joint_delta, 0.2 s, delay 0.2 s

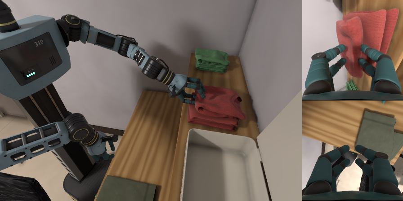R joints 74 39 -94 103 -105 65 -55, 459 -75 306, 8 24 -97, 52 -84 -16, 12, tips 19 -14 131, 19 14 131, -19 14 131, -19 -14 131. L joints 56 35 -56 86 11 -66 62, 711 249 456, 84 22 -50, -49 -13 -86, 30, tips 19 23 132, 19 -23 131, -19 -24 131, -19 22 131. Torso joints 942. Base. Camera 816 -295 921, -39 63 -67, 87 49 -5

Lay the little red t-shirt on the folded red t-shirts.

R500500500500500500500499t500501500i500500500m500500500r500500500 L501500501500502499498498t500499500i500501500m500500501r500500500 B500500500
